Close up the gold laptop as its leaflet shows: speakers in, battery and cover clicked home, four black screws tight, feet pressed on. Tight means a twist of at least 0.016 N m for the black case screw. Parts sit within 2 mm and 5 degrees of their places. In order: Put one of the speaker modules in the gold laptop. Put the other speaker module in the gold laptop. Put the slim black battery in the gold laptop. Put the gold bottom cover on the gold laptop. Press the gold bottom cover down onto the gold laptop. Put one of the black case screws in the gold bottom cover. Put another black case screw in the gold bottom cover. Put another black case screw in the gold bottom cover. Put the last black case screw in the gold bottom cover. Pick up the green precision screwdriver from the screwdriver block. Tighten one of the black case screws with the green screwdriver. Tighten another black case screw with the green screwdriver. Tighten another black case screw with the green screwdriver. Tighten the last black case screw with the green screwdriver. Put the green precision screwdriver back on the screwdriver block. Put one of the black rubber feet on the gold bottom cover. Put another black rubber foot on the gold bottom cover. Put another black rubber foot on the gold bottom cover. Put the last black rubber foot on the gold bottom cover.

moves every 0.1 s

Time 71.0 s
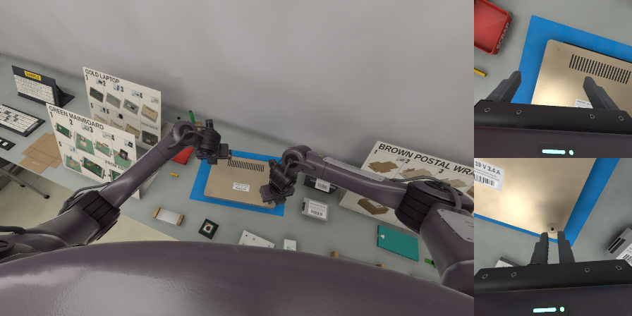C558 R533690318500600500597500525014e592594279 L477671357500594534600500500100e418609280

R526489484506507500500 L514502467497507501460
R537485477508510500500 L519503455495509502460e508511485
R542483475509511500500 L521503451495510502500e511513483
R543483475509511500500 L522504449495511501500
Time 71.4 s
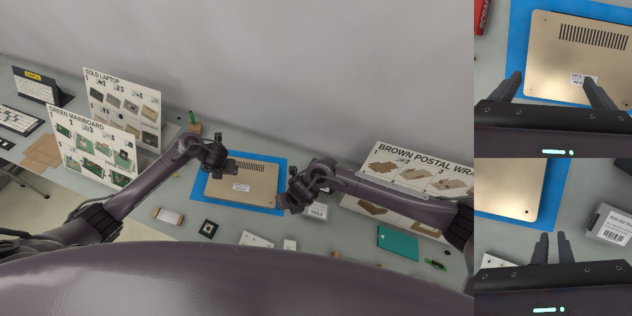C558 R548684310501599511599498511014e609588266 L484673340502596528599502487092e420614274

R542483476509512501500 L521505450494511501460
R541482476510512501500 L521506451493511502460e523515478
R541483476510511500500 L520505451494511502460e530518465
R539484476509511500500 L520505449494511501460e531517456
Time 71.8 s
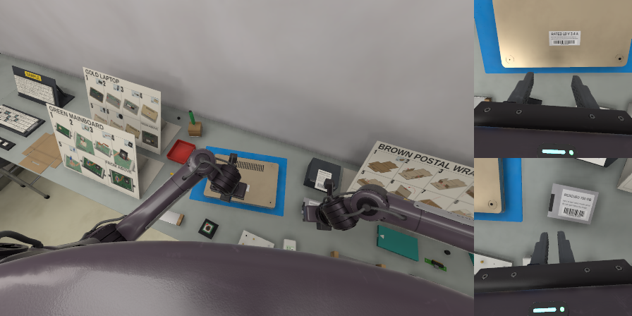C558 R567676299503597525600499492014e624573246 L494675318504598519595502470060e428620262

R534485479507510500500 L520505449494511502460e528512455
R525489485506507500500 L519505450495511502464e521507459
R515493491504504500500 L519506451495511502500e511503467
R507496495502502500500 L518513453494511502500e499500483
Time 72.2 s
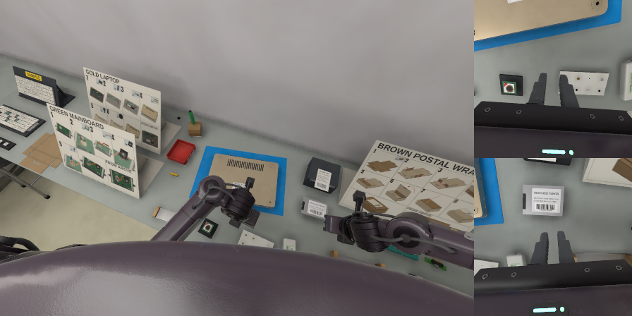C558 R578671293507594533598500481014e628561235 L503677296503599510589502454020e436624245

L516520457494511502500e491498501
L512528465495511502500e490499516
L509530474496509502500
L505523483497506501500
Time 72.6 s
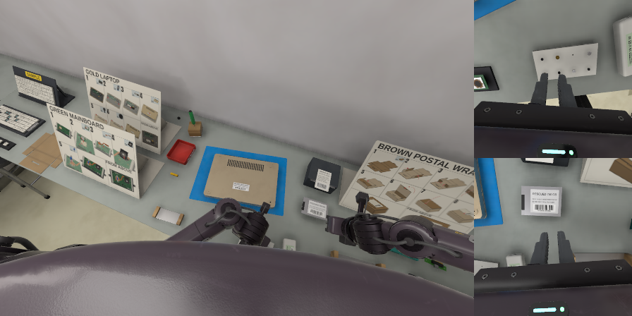C558 R579671293507594534598500480014e628560234 L509689280500600502580501440016e433623250

L502515489498504500500
L501507494
hold
L499500499500500500500
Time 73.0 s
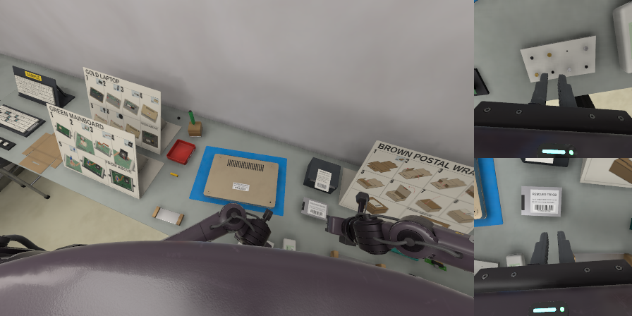C558 R579671292507594534598500480014e628560234 L510693277500600500578500437016e432623253

hold
hold
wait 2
R498500500 L499499499
hold
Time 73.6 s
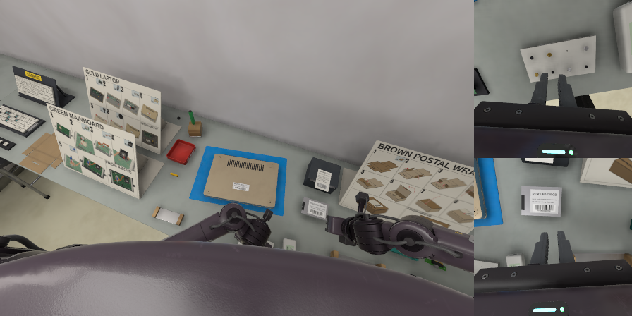C558 R579671293507594534598500480014e628560234 L510693277500600500578500437016e432623253

hold
hold
L499505499
L499510499
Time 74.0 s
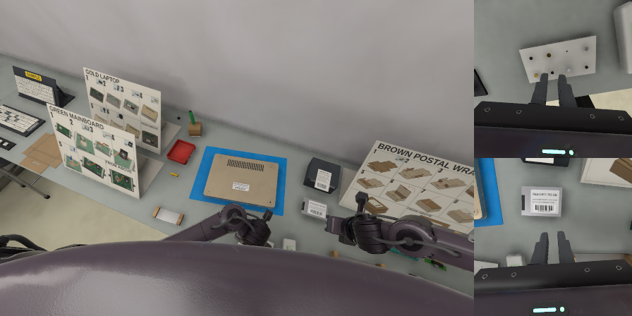C558 R579671293507594534598500480014e628560234 L510695277500600500578500437016e432623254

L499511500
L499510500
L498509500
L498506499
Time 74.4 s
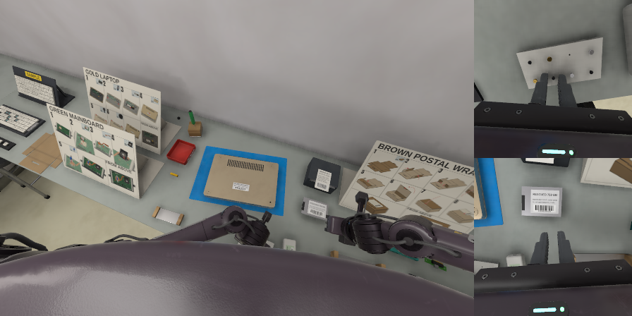C558 R579671293507594534598500480014e628560234 L510699277500600500578500437016e431622258

L499503499
hold
hold
R499499499 L499499499500500500484
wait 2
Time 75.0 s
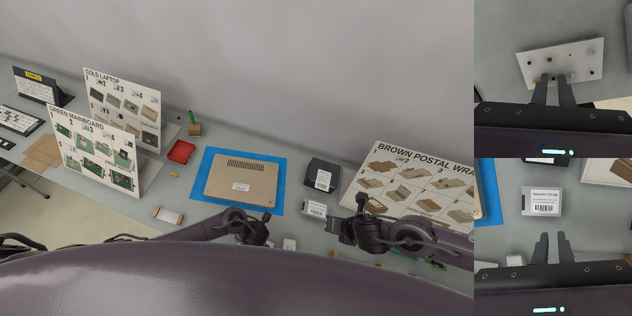C558 R579671293507594534598500480014e628560234 L510700277500600500578500437016e431622258

hold
hold
hold
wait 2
L499497499
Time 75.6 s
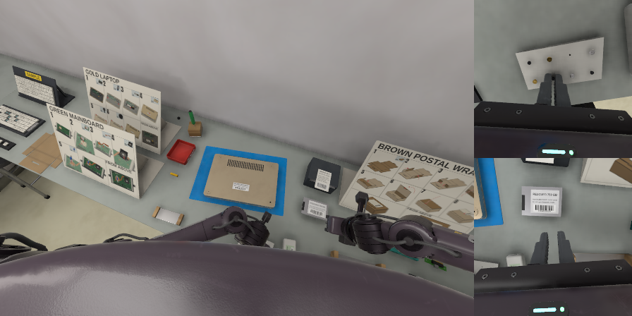C558 R579671293507594534598500480014e628560234 L510699277500600500578500437004e431622258

L499494499
L500489499
L500486499
L499490499
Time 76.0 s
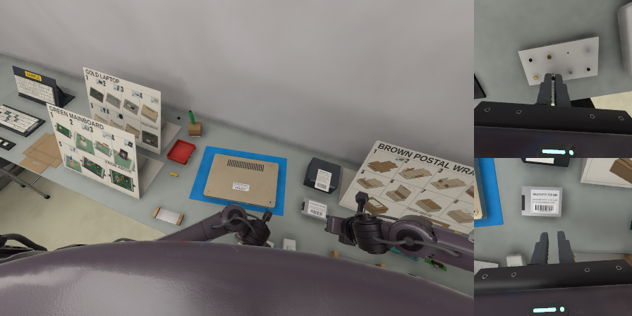C558 R579671293507594534598500480014e628560234 L510695277500600500578500437004e432622255

hold
hold
hold
hold
L492487504501495498500
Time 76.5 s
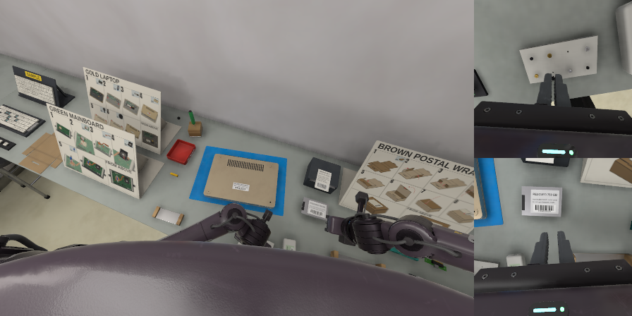C558 R579671293507594534598500480014e628560234 L510694277500600500578500437004e432622254

L484473509502490497500
L476466514502486496500
L470465518503483496500
L462473522504482497500
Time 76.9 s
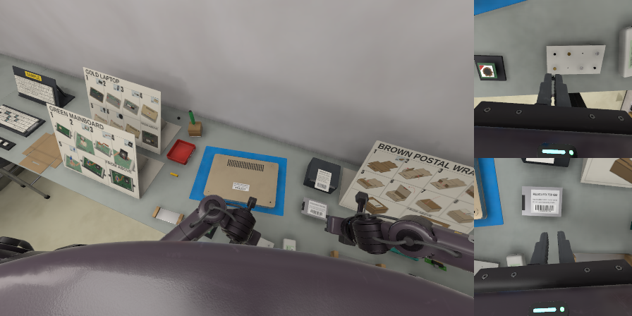C558 R579671293507594534598500480014e628560234 L501681284506600504589496454004e430623239

L456483526504482498500
L453490529504483498500
L452494529505483498500
L452495529505483498500e471491497
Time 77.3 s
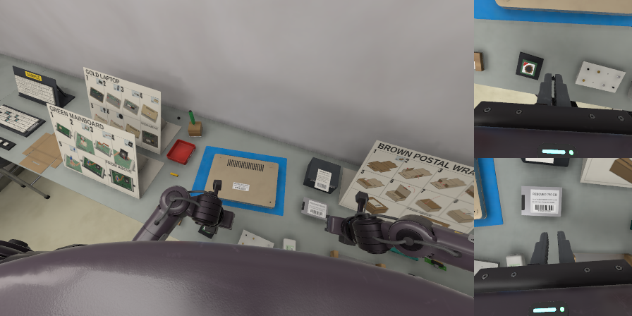C558 R579671293507594534598500480014e628560234 L481675296507599512598495479004e421620232

L452495529505484498500e478491495
L453494528505484498500e480492496
L453494529505483498500e482493498
L452495529505483498500e486494499
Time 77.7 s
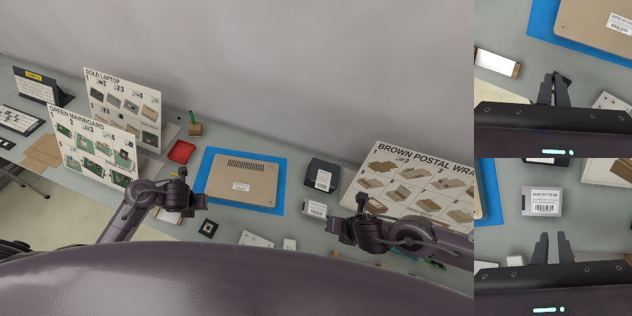C558 R579671293507594534598500480014e628560234 L460673310507598521600492504004e413617230

L452495529505483498500e489495500
L452495529505483498500e491496502
L453495528505483498500e493497504
L455494526505485498500e494498505
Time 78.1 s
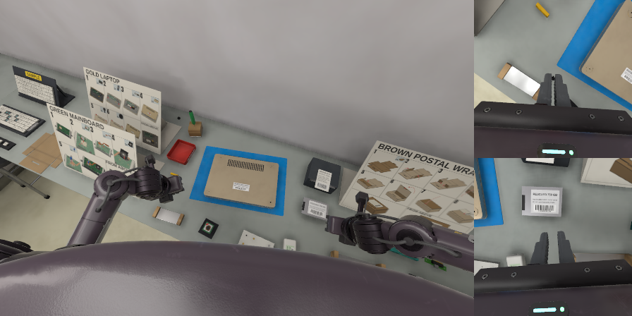C558 R579671293507594534598500480014e629560234 L439671323503596529595488530004e409615230

L459495523504486499500e496499506
L469496518503489499500e497500506
L480497512503493499500e498500505
L490498505
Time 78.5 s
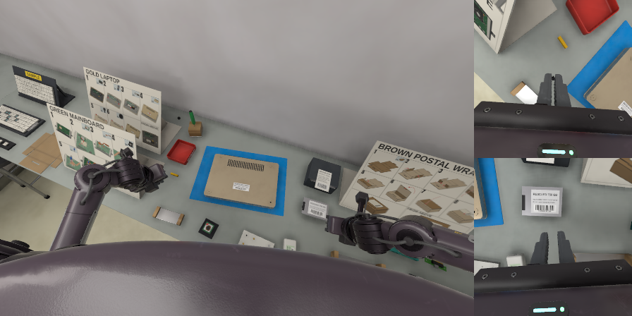C558 R579671293507594534598500480014e629560234 L426670332500594534588484544004e408614232

hold
hold
L500500499
hold
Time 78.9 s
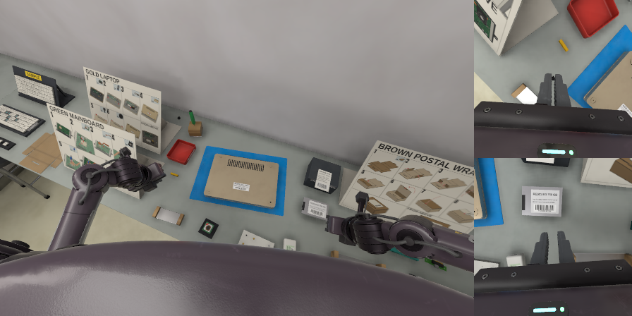C558 R579671293507594534598500480014e629560234 L425669332500594535588484544004e408614232

B500500493
B500501481
B500501467
B500501455
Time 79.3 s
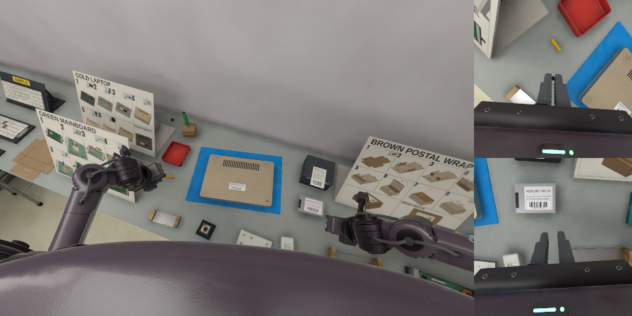C558 R579671293507594534598500480014e629560234 L425670332500594535588484544004e408614232

B500501445
B499502437
B499502431
L500499498500499500500 B500502428
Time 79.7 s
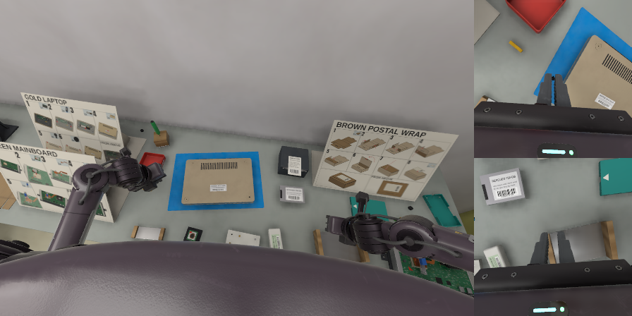C558 R579671293507594534598500480014e629560233 L425669332500594535588484544004e408614232

B500502427
L499500500500500500500 B499502429
B499502433
B500502441
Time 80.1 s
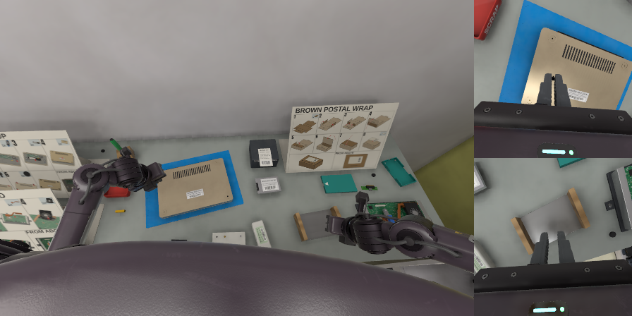C558 R579671293507594534598500480014e628560233 L425669332500594534588484545004e408614232

B500502450
B500501460
B500500473
B500500487
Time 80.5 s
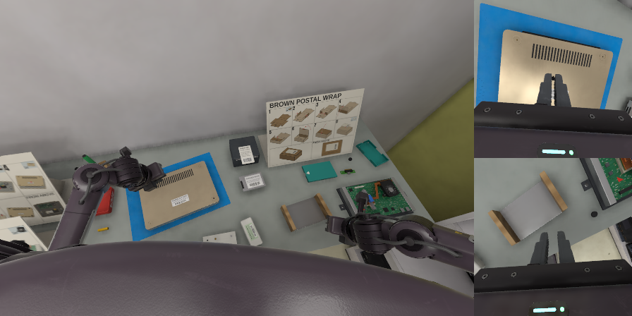C558 R579671293507594534598500480014e629560234 L425669332500594534588484545004e408614233

hold
hold
hold
hold
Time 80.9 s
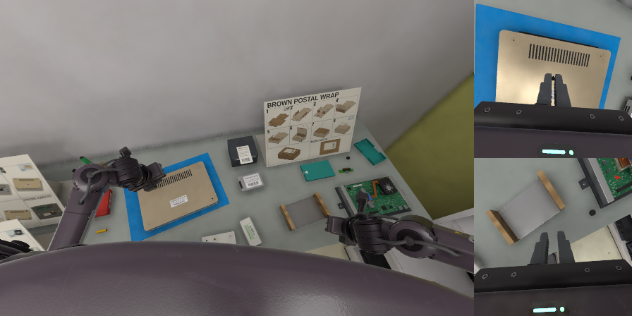C558 R579671293507594534598500480014e629560234 L425669332500594534588484545004e408614232

hold
L499500497
L497505489497497499500
L495510479495493499500
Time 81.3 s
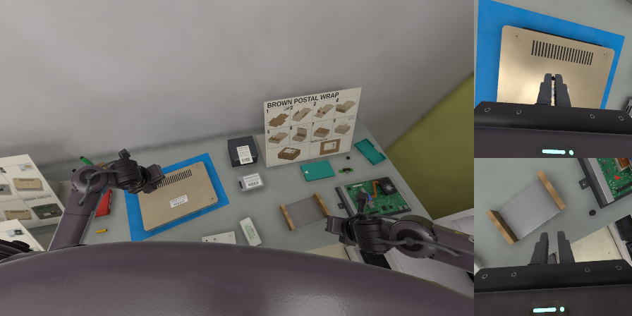C558 R579671293507594534598500480014e629560234 L424671329499595532586484548004e408615231

L493515471493490498500
L492517466491488498500e514504488
L492519463490488498500e517504488
L492519463490488498500
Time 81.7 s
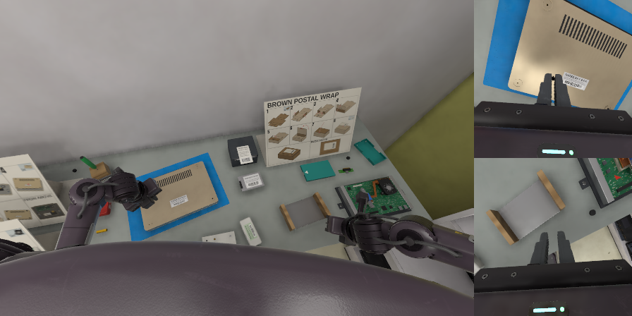C558 R579671293507594534598500480014e629560234 L421679314498598518576490565004e413615225

L492518463490487498500
L492518464490488498500
L493516468491490498500
L494513473493491498500e510502494
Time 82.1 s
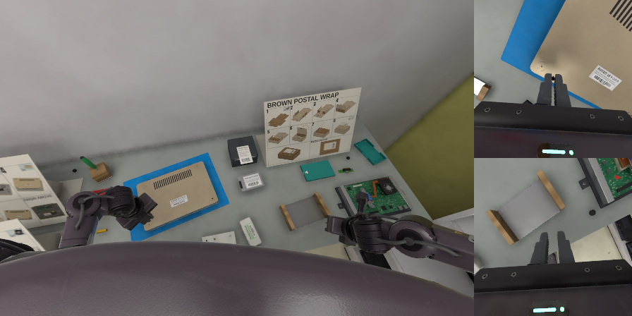C558 R579671293507594534598500480014e629560234 L417686300499600504563497578004e418616221

L496510480495493499500e508501495
L498507487497496500500e504501497
L498503493498498500500e502501500
hold
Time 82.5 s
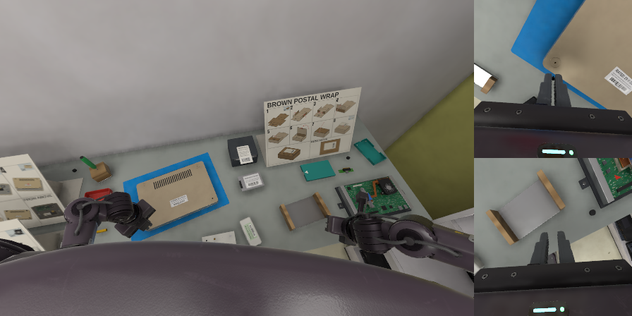C558 R579671293507594534598500480014e629560234 L417689295500600500558500581004e420616219

hold
hold
L496506503
L492512506
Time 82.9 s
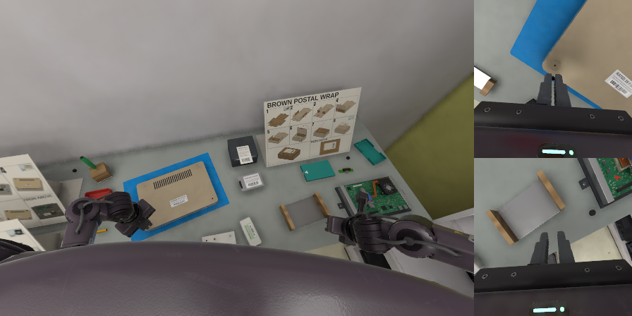C558 R579671293507594534598500480014e628560234 L415691296499600499558501581004e419616220

L493512506
L496510504
L497506501
hold
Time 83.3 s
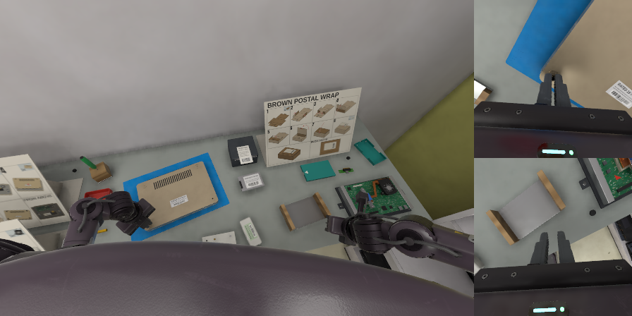C558 R579671293507594534598500480014e629560234 L414695298500600500558501581004e416615221

hold
hold
hold
L500501499
hold
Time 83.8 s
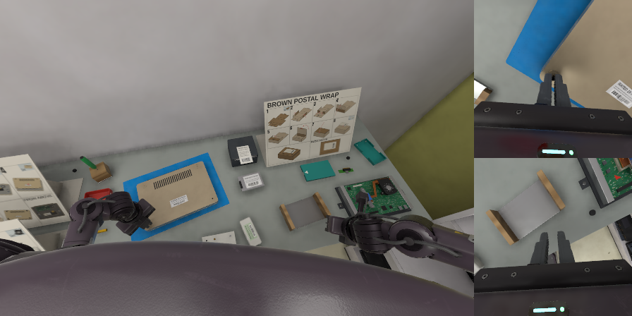C558 R579671293507594534598500480014e629560234 L414695298500600500558500581004e416615221

L499501499
L499501499
L500501499
L500501500
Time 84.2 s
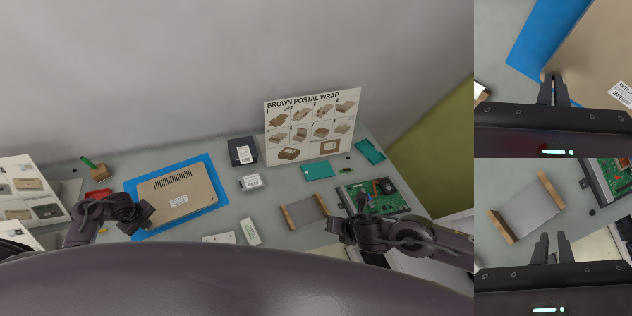C558 R579671293507594534598500480014e629560234 L414695297500600500558500581004e416615221

hold
hold
L499501499
hold
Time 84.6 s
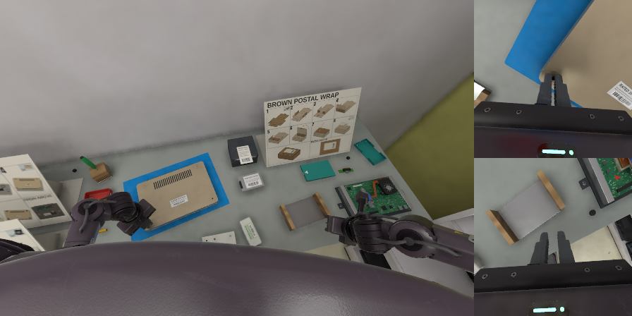C558 R579671293507594534598500480014e629560234 L414696298500600500558501581004e415615221

L500500499
L500500499
L500501499
hold
hold
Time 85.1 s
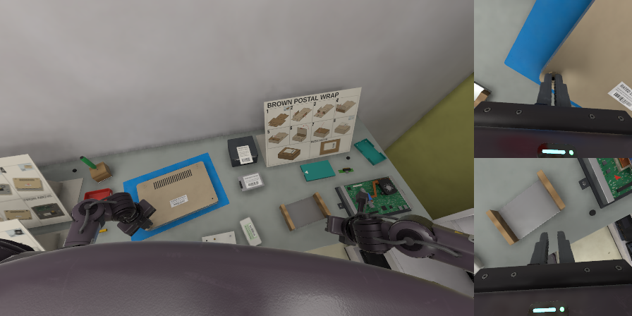C558 R579671293507594534598500480014e629560234 L414696298500600500558501581004e415615221

L500500500501500500510
hold
hold
hold
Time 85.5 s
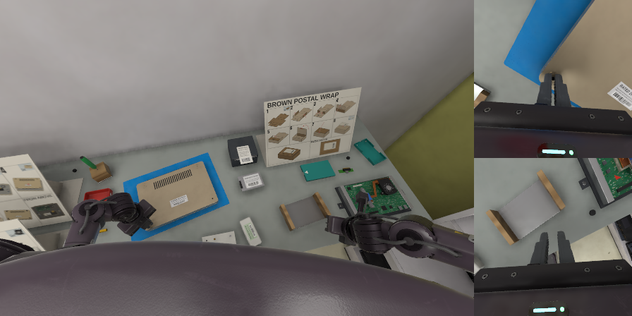C558 R579671293507594534598500480014e629560234 L414696298499600500558500581004e415614220

hold
hold
L499498499
L499488499
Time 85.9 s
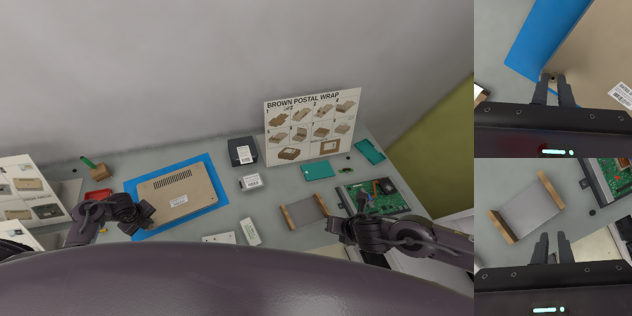C558 R579671293507594534598500480014e629560234 L414696298500600500558500581014e415614220

L500479499e514507505
L499484499
hold
hold
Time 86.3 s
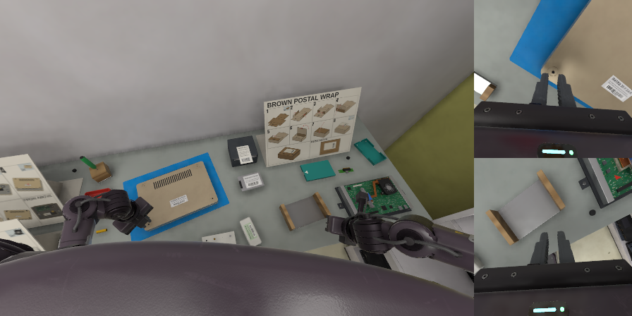C558 R579671293507594534598500480014e628560234 L414690298499600501558500581014e418616221

hold
hold
L499496503500490500500
L499492506500480501500
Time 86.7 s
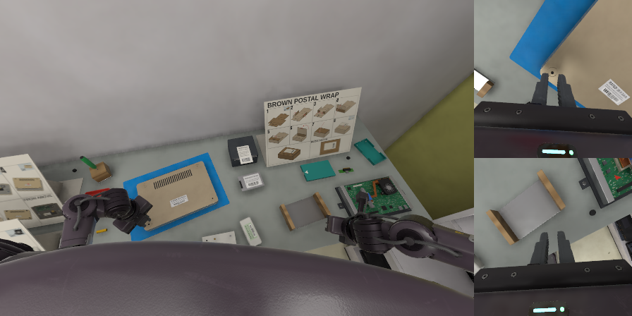C558 R579671293507594534598500480014e629560234 L414689299499600501549500587014e420617222

L500491508500473502500e530511513
L503491509501468502500e546512512
L509494505501466502500e547508505
L514497501500466502500e530502496
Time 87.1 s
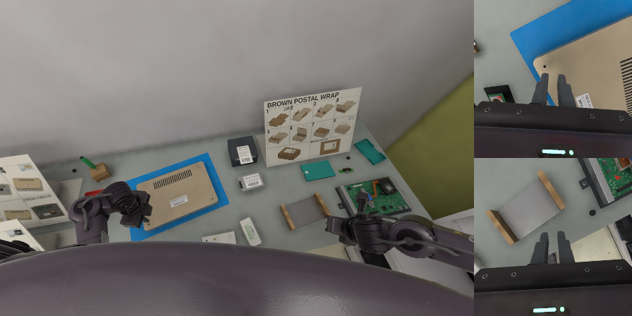C558 R579671293507594534598500480014e628560234 L416686302497600500503500600014e437621226

L516498500499465502500e513499491
L517499501499465502500e505497490
L516499501500466502500e503498492
L517499501500467502500
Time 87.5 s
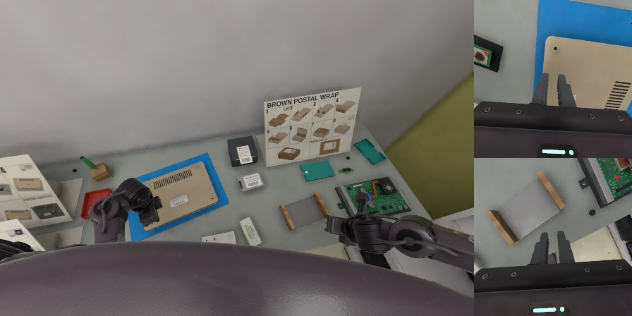C558 R579671293507594534598500480014e628560234 L424685303494600497451500587014e442621223

L518499501499467501500
L518499500499466501500
L518499501499466501500
L517499501499466501500
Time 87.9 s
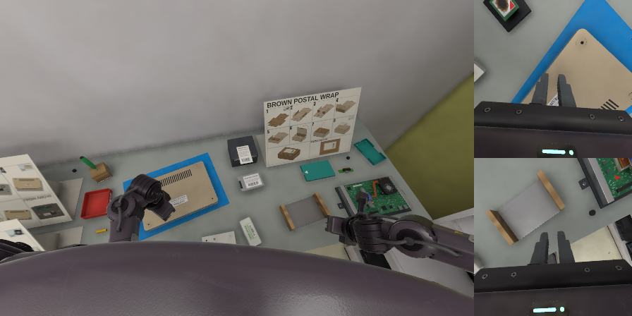C558 R579671293507594534598500480014e628560234 L432685303495600492414500550014e444620221

L518499501500466500500
L518499501500466500500
L517499500500466500500
L517499498500466500500
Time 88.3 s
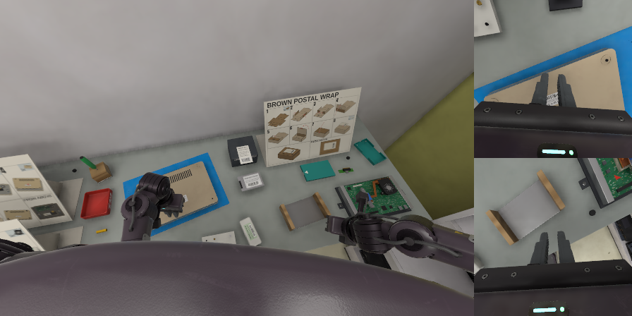C558 R579671293507594534598500480014e628560234 L441685304500600490400500499014e446620221

L516500495500466500500
L515501493500466500500
L514502490500466500500
L512502488501466500500
